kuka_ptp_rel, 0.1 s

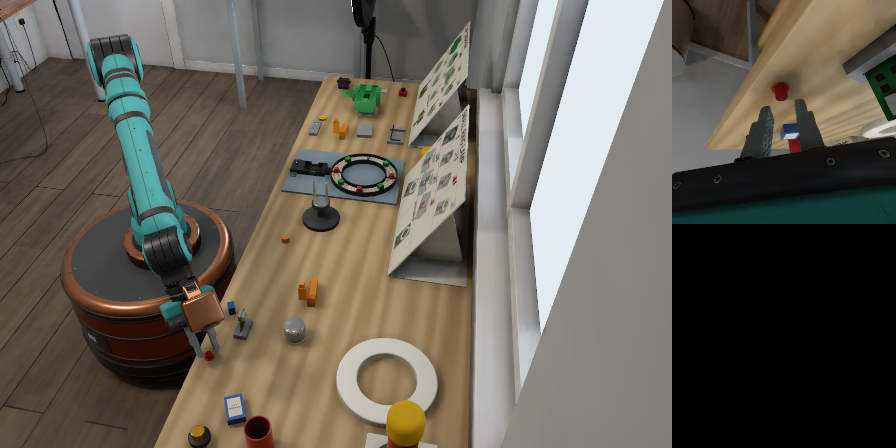R joints 77 12 103 13 30 -21, 274 -791 35, 24 -54 -81, 91 42 0, 26. Camera 426 -1577 1029, 12 75 -65, 99 -16 0

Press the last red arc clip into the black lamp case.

PTP_REL {A1 0.06, A2 0.11, A3 0.35, A4 0.27, A5 -0.44, A6 -0.34}
